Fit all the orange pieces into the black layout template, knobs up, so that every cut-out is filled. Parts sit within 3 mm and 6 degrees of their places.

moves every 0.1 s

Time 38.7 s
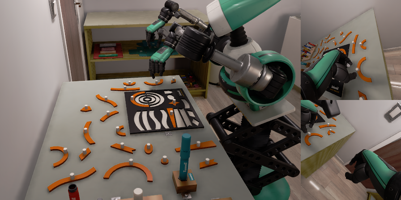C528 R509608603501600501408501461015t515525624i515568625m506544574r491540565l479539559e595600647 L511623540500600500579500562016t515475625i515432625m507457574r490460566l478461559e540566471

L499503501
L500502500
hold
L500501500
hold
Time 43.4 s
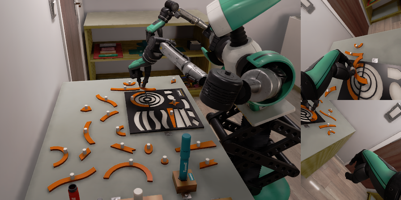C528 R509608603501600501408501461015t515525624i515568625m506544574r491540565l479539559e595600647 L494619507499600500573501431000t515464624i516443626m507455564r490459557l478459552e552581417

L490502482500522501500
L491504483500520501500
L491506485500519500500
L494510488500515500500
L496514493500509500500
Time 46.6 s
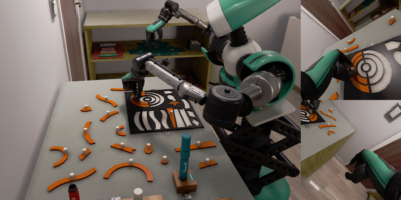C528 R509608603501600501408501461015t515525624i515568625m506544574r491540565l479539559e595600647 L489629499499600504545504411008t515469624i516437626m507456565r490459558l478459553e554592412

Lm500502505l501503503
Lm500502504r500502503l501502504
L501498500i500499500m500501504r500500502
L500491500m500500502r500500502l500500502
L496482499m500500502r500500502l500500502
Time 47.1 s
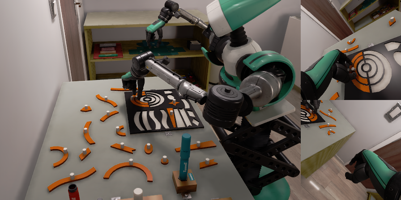C528 R509608603501600501408501461015t515525624i515568625m506544574r491540565l479539559e595600647 L489627499499600504545504411015t515475624i515431626m507458571r490460563l479461557e554591413

L480480494498501502500m500499502r500500502
L463485487497501504500r500500502l500500502
L450491483496502506500e484495519
L445496481496502507500m499499502r500499501e482496523
L443498480495502507500e481498527
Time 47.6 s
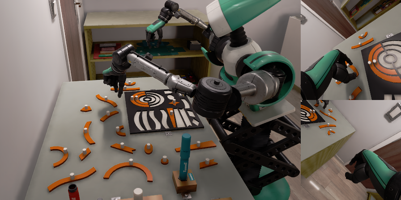C528 R509608603501600501408501461015t515525624i515568625m506544574r491540565l479539559e595600647 L468621491492600498543502410016t515475624i515431626m506457574r490460565l478461559e548589420

L443499480495502507500e481499531
L445501481496502507500e480500535
L448502483496501507500
L459504486497501506500
L472506490497501505500
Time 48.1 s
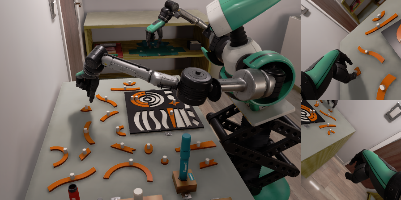C528 R509608603501600501408501461015t515525624i515568625m506544574r491540565l479539559e595600647 L443622482483598493540500408016t515475624i515431626m506457574r490460566l478461559e538589438

L484506494
L493505497
L498504499
L500503500
L500502500
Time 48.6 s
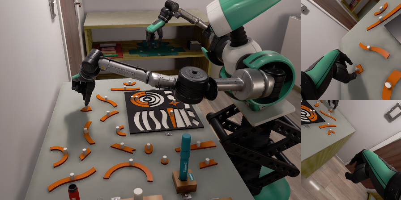C528 R509608603501600501408501461015t515525624i515568625m506544574r491540565l479539559e595600647 L440625481481598491540500408016t515475624i515431626m506457574r490460566l478461559e536590442

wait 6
L501499500
hold
hold
hold
L500507500t500495500i500506500
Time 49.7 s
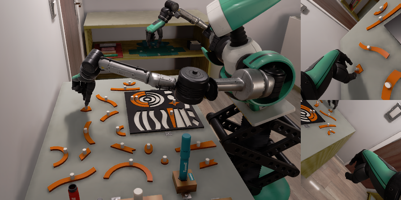C528 R509608603501600501408501461015t515525624i515568625m506544574r491540565l479539559e595600647 L441625481481598491540500408016t515475624i515431626m506457574r490460566l478461559e536590442

L500513500
L500515500t500495500i500506500
L500510500t500496500i500507500
L501505500t500496500i500506500
Lt500496500i501507500
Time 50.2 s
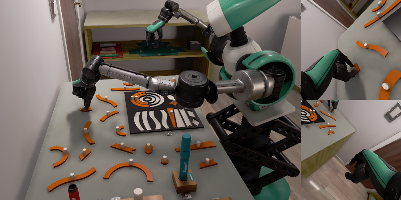C528 R509608603501600501408501461015t515525624i515568625m506544574r491540565l479539559e595600647 L440630481481598491540500408004t515468624i516441626m506456574r490460566l478461559e536593441

Lt500495500i501507500
Lt500499500
Lt501495498i501506497m500500499
Lt501492497i501508496m500500497r500500497l501500497
Lt501491497i501506497
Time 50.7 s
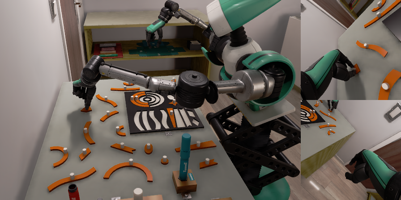C528 R509608603501600501408501461015t515525624i515568625m506544574r491540565l479539559e595600647 L441630481481598491540500408001t515467624i516445626m506456573r490460565l479461559e537593441

Lt501490498i501509498m500500497r500500497
Lm500500497r500500497l501500498
Lm500500497l500500498
Lm501500497r500500497l500500498
hold
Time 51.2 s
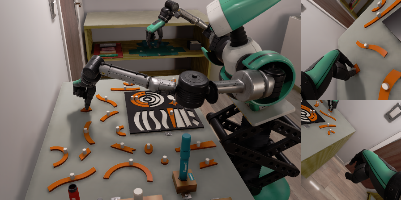C528 R509608603501600501408501461015t515525624i515568625m506544574r491540565l479539559e595600647 L441630481481598491540500408001t515466625i516445626m506456568r491460560l479461555e536593441

L500500500m500500497r499499498l500499498
L500495500
L500485500
L504477502500496500500m500499498r500499499l500499499
L512475505500489500500e509484480
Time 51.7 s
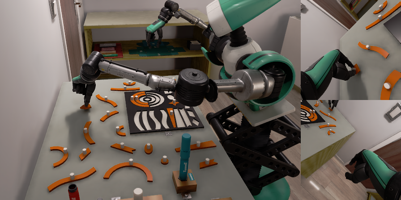C528 R509608603501600501408501461015t515525624i515568625m506544574r491540565l479539559e595600647 L441625482481598491541500409001t515466625i516444627m506456565r490459558l478460553e537591441

L519481507500483500500
L523487509500480500500
L524493510500479500500
L523496511500478500500
L523498511501478499500
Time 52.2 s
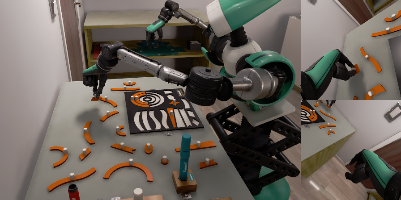C528 R509608603501600501408501461015t515525624i515568625m506544574r491540565l479539559e595600647 L451619486484598485569500427001t515466625i516444627m506455564r490458558l478459552e543583428

L523498511501479499500
L523499510500479499500e507482497
L522499511500479500500
L522499511500478500500
L522500511500478499500
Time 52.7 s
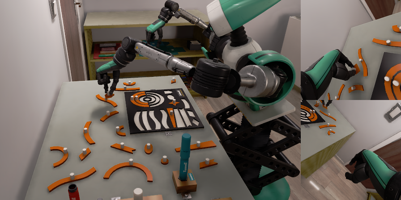C528 R509608603501600501408501461015t515525624i515568625m506544574r491540565l479539559e595600647 L463619491490598481590501457001t515466625i516444627m506455564r490458558l478459552e547576426

L522500510500478499500
L522500510500479499500
L522499510500479500500
L522499511500478500500e497488515
L521499510500478500500e497487517
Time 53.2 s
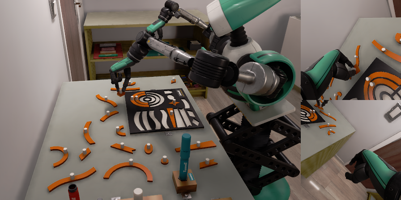C528 R509608603501600501408501461015t515525624i515568625m506544574r491540565l479539559e595600647 L474619496498598479600501493001t515466625i516444627m506455564r490458558l478459552e546570431

L521499510499479499500e496487520
L521499510499479499500
L521499510500479499500
L521501510500478499500
L520500509500478500500
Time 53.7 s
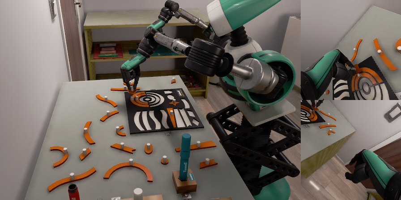C528 R509608603501600501408501461015t515525624i515568625m506544574r491540565l479539559e595600647 L485619501506598480595500530001t515466625i516444627m506455564r490458558l478459552e543566441

L520499510499479500500
L521499510499479500500
L521499510500479499500e499491522
L521499509500479499500e504483523
L521499508500479499500e507479525
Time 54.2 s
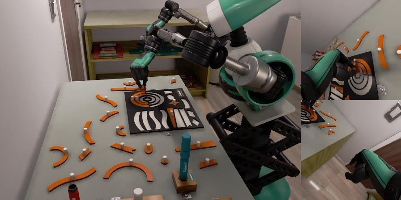C528 R509608603501600501408501461015t515525624i515568625m506544574r491540565l479539559e595600647 L495619506513598484578500562001t515466625i516444627m506455564r490458558l478459552e542562451

L521499508499478500500e505485523
L521499508499478500500e504489522
L520499508500479500500e505489521
L520499508500479499500e504492518
L520499508500479499500
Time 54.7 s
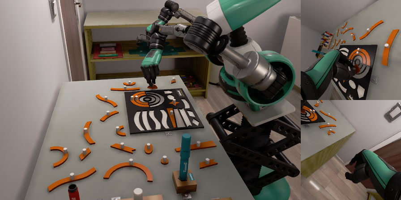C528 R509608603501600501408501461015t515525624i515568625m506544574r491540565l479539559e595600647 L505619510517598489553500585001t515466625i516444627m506455564r490458558l478459552e545556462

L521499508500479499500
L521500508500479500500e496507507
L521501508500479500500e498504508
L521502508499479500500e500501509
L520502507499479500500e502497508
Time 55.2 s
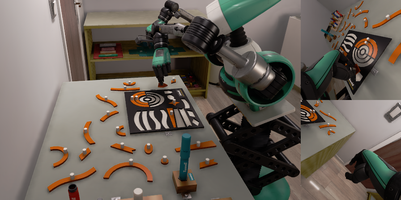C528 R509608602501600501408501461015t515525624i515568625m506544574r491540565l479539559e595601647 L516619515520598496515500599001t515466625i516444627m506455564r490458558l478459552e544557467

L520504506500480499500e499501505
L516509505500485499500e496507501
L510514503500491499500e492513499
L504514501500495500500e492513498
L501509500e494510496
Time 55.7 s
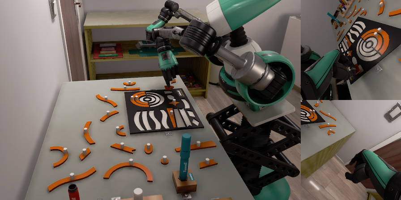C528 R509608603501600501408501461015t515525624i515568625m506544574r491540565l479539559e595600647 L523624517521598501492501600001t515466625i516444627m506455564r490458558l478459552e542560467

L501505500
L500502500
L500502500
hold
hold
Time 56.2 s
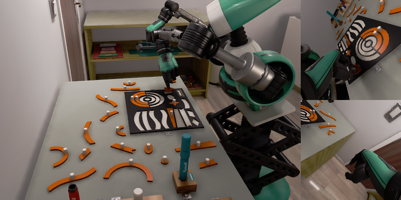C528 R509608603501600501408501461015t515525624i515568625m506544574r491540565l479539559e595600647 L523626517521598501492501600001t515466625i516444627m506455564r490458558l478459552e541562467

L501500500
hold
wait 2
L500501500499500500500
L499503500498500500500
L499504500497500500500
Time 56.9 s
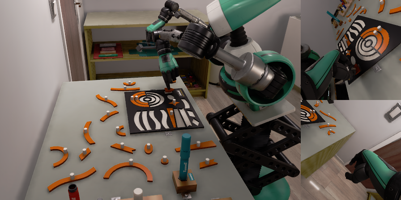C528 R509608603501600501408501461015t515525624i515568625m506544574r491540565l479539559e595600647 L523626517521598500492502600001t515466625i516444627m506455564r490458558l478459552e541562468

L499504500
L500503499
L500504499
L501503500
L501503500
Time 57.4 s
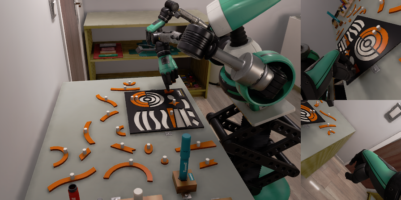C528 R509608603501600501408501461015t515525624i515568625m506544574r491540565l479539559e595600647 L523628517521598498492504600001t515466625i516445626m506455564r490458558l478459552e541563468

L500499500
hold
L500498500
hold
hold
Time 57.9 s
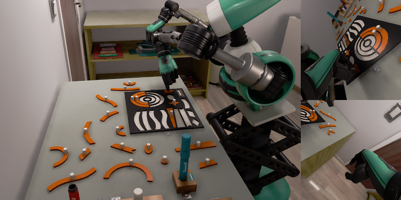C528 R509608603501600501408501461015t515525624i515568625m506544574r491540565l479539559e595600647 L523628517521598498492504600001t515466625i516445626m506455564r490458558l478459552e541563468

hold
L501498500t501494498i501506498
Lt500499500i500501500
L500498500t500501500i500499500
Lt500502500i500499500
Lt500502500i500498500
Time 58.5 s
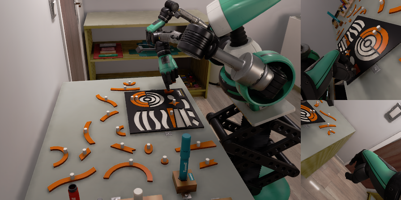C528 R509608603501600501408501461015t515525624i515568625m506544574r491540565l479539559e595600647 L523628517521598498492504600004t515469625i516445626m506455564r490458558l478459552e541563468

Lt500502500i499496500
Lt500505499i498485500m500501503r500500502l500500502
Lt500510499i498478498m500501505r500501504
Lt500507499i499484498m500499505l501502505
Lt500502500i500497499m500499504r500500504l501501504
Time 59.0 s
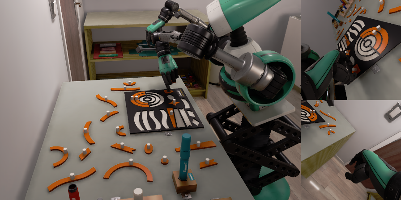C528 R509608603501600501408501461015t515525624i515568625m506544574r491540565l479539559e595600647 L523628517521598498492504600021t515477624i515427625m506456569r490459561l478460555e541563468

L500499500t500498500m500499503r500499503l500500503
L499491500500500501500t500497500r500500502l500500502e505491501
L496483501500502501500i500503500m500500502r500500502e509485503
L483482503501508503500e509485509
L469488506501514504500i500501500r500501501l500500501
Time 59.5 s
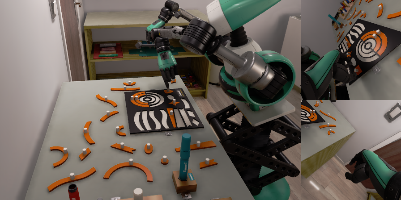C528 R509608603501600501408501461015t515525624i515568625m506544574r491540565l479539559e595600647 L520623518519598498496503600017t515475624i515431626m506455572r490459565l479461559e543559470

L458494508501518505500m500500501r500501501
L455498508501520506500e493514508
L454499508502521506500m500501501e489521503
L454499508503521506500m500501501e488524499
L454500508503521506500e489524498
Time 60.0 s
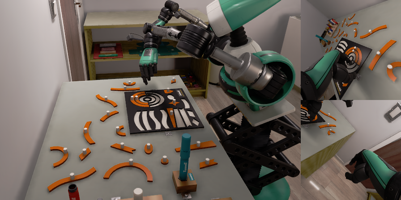C528 R509608603501600501408501461015t515525624i515568625m506544574r491540565l479539559e595600647 L498621521510599495529502596016t515475624i515432626m507456573r490460566l478461559e540565474

L454500508503521507500m500500501e490522498
L457501507503519506500e493518498
Re500501500 L461504506504517505500e496513497
L470506504503513504500e496512496
L480505502502509504500e496511496
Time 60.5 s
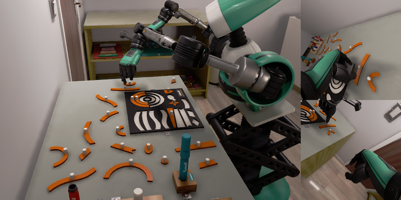C528 R509607603500600501408501461015t515525624i515568625m506544574r491540565l479539559e595600647 L477622524501600499556501583016t515475624i515432626m507456574r490460566l478461559e537573474

L491507502e496513498
L496503501501502501500
L499503500
L500502500
L500502500
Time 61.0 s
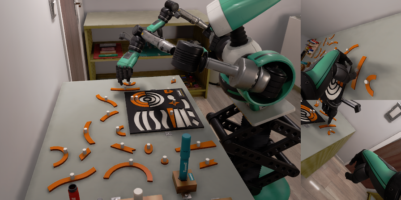C528 R509608603501600501408501461015t515525624i515568625m506544574r491540565l479539559e595600647 L475624525500600500560500580016t515475624i515432626m507456574r490460566l478461559e536577473

hold
hold
hold
L501508500t500496500i500506500
L500516500
L500517500t500496500i500506500
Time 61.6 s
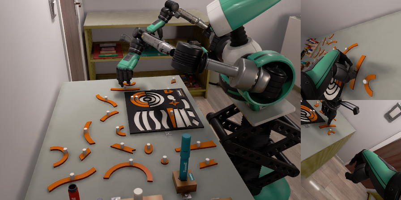C528 R509608603501600501408501461015t515525624i515568625m506544574r491540565l479539559e595600647 L475627525499600500560501580011t515472624i515436626m507456574r490460566l478461559e535579473

L500511500t500496500i501506500
L501505500i501506500
Lt500496500i501507500
Lt500496500i501506500
L500500500t500496500i501507499
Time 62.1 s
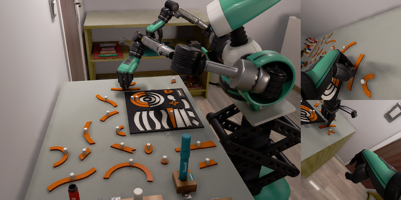C528 R509608603501600501408501461015t515525624i515568625m506544574r491540565l479539559e595600647 L475631525499600500560501580003t515467624i516444626m507456574r490460566l478461559e535580472

Lt500498499i500505498
Lt501493498i501508497m500500497r500500498l501500498
Lr500500497
Lt501491498i501508498m500500497l501500497
Lm500500497r500500497
Lm500500497r500500497l500500498
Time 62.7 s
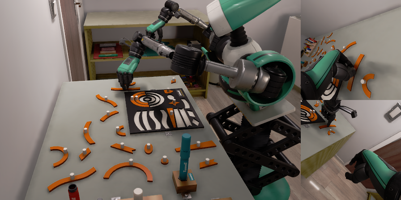C528 R509608603501600501408501461015t515525624i515568625m506544574r491540565l479539559e595600647 L475631525499600500560501580001t515467624i516445626m507456570r490460563l479461556e535580472

Lt501493498m500500497r500500497l500500498
hold
Lm500500497r500499498l500499498
L500495500
L500485500
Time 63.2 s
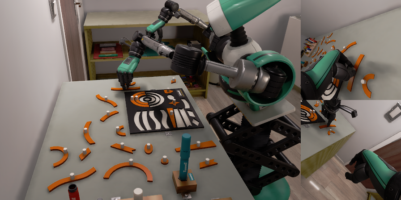C528 R509608603501600501408501461015t515525624i515568625m506544574r491540565l479539559e595600647 L475630525499600500560501580001t515467624i516445626m507456566r490459559l479460553e535580472

L502476494500504500500t501492498m500499498r499499499l500499499
L506473484500510500500e503481473
L509477474500516500500
L511485470500520500500
L512491468500521500500
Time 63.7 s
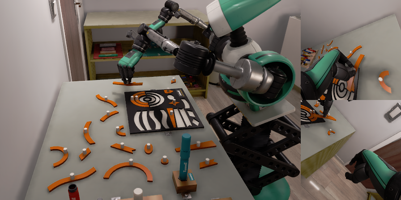C528 R509608602501600501408501461015t515525624i515568625m506544574r491540565l479539559e595600647 L478619515499600500577501564002t515467624i516445626m507455564r490458558l478459553e537573458

L513496468500521500500
L513498468500521500500e515500446
L513499468500521500500e518501449
L512500467500521499500e521503451
L512500467500521499500e524506452
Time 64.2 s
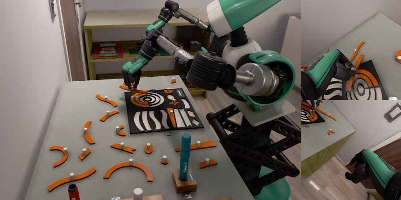C528 R509608603501600501408501461015t515525624i515568625m506544574r491540565l479539559e595600647 L485619499499600500595501532002t515467624i516445626m507455564r490458558l478459553e544573432

L512499467501521500500
L512499468501521500500
L512500467500521500500
L512500468500521500500
L512500467500522500500
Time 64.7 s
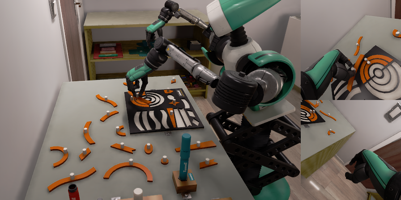C528 R509608603501600501408501461015t515525624i515568625m506544574r491540565l479539559e595600647 L491619483499600501600501496002t515467624i516445626m507455564r490458558l478459553e559579410

L511499467500522500500
L511499467500521500500e536512474
L512500467500521499500e535511478
L511502468500521499500e532512482
L510506470500520500500e530511485
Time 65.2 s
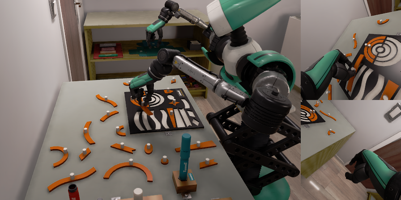C528 R509608603501600501408501461015t515525624i515568625m506544574r491540565l479539559e595600647 L496620466499600501592501460002t515467624i516445626m507455564r490458558l478459553e577586398

L508509475500516500500e524510489
L506515484500511500500
L503516492
L501513498500502500500
L500506499
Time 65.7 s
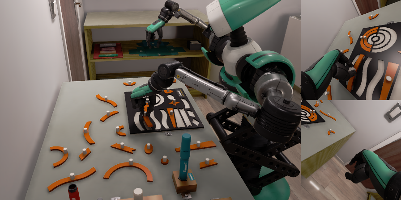C528 R509608603501600501408501461015t515525624i515568625m506544574r491540565l479539559e595600647 L498626460499600501586501448002t515467624i516445626m507455564r490458558l478459553e584590394

L500503500
hold
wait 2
L501500500
L500502500501500500500
L499504499502500501500
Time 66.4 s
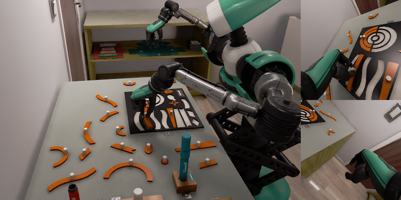C528 R509608603501600501408501461015t515525624i515568625m506544574r491540565l479539559e595600647 L498627460499600501586501448002t515467624i516445626m507455564r490458558l478459553e585590394

L499505499
L500504499
L500504500
L500504500
L500504500
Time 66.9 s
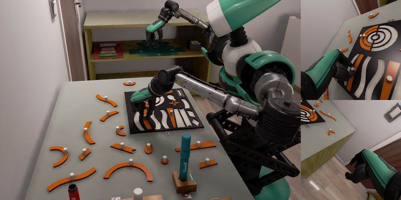C528 R509608603501600501408501461015t515525624i515568625m506544574r491540565l479539559e595600647 L498629460499600503586503448002t515467624i516445626m507455564r490458558l478459553e585591394

hold
hold
L500499500t500493498i501507497r500499499
L500498500t500497499i500503499
Lt500501500i500499500r500501500
